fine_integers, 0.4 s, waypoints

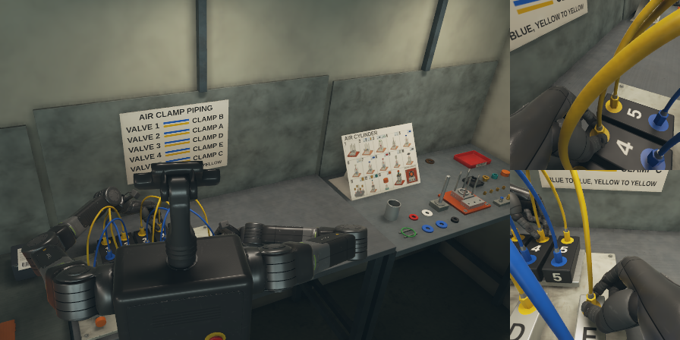R 439 -132 70, 9 58 -81, 100 -4 8, 0, tips 21 39 123, 16 60 126, 7 46 62, -10 43 56, -22 42 51. L 574 45 87, -30 -46 -83, -83 55 0, 0, tips 18 -38 124, 16 -60 126, 7 -45 62, -10 -43 56, -22 -42 51. Base. Camera -730 43 1110, 83 -22 -52, -23 -97 5
43946,-13165,7011,-19135,-18854,-6947,0,2094,3916,12289,1570,6002,12602,666,4555,6225,-1019,4338,5578,-2244,4233,5105,57379,4528,8691,12307,-22896,3748,0,1760,-3805,12411,1591,-5986,12575,698,-4487,6192,-1021,-4299,5578,-2202,-4215,5072,0,0,0

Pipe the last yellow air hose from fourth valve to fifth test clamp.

43710,-13212,6952,-18910,-18748,-7701,0,1979,6799,10843,2277,2532,10789,662,4562,6224,-1066,4362,5516,-2141,4139,5072,57218,4653,7477,12330,-22859,3484,0,1856,-7024,10751,2250,-2584,10782,696,-4527,6142,-1038,-4326,5568,-2161,-4214,5071,-3,3,0
